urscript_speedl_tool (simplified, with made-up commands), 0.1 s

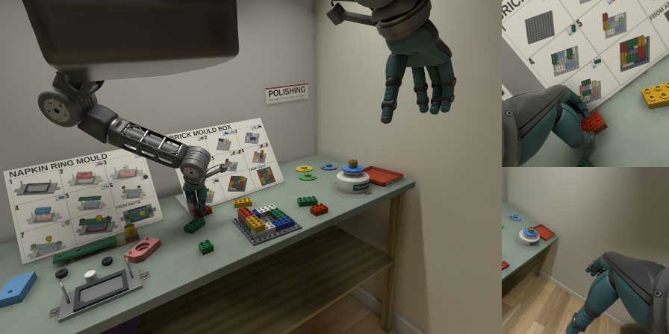R 261 76 452, 0 100 0, 87 0 50, 96, tips 15 -12 123, 21 106 124, 4 106 125, -13 107 122. L -211 406 813, 1 100 0, 46 0 -89, 27, tips 15 -25 124, 23 -67 125, 6 -67 125, -10 -40 63. Base. Camera 430, -3 32 95, 100 9 0

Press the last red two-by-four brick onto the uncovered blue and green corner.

right: speedl(in_tool([0.000, 0.000, 0.000, 0.00, 0.00, 0.00]), a=5)
right: rq_move(0)
right: set_thumb([0.000, 0.000, 0.000])
right: set_index([0.000, 0.000, 0.000])
right: set_middle([0.000, 0.000, 0.000])
right: set_ring([0.000, 0.000, 0.000])
left: speedl(in_tool([0.027, 0.033, -0.115, 0.00, -0.01, 0.41]), a=5)
left: rq_move(223)
left: set_thumb([0.000, 0.000, 0.000])
left: set_index([0.000, 0.000, 0.000])
left: set_middle([0.000, 0.000, 0.000])
left: set_ring([0.000, 0.000, 0.000])
set_base([0.000, 0.000, 0.00])
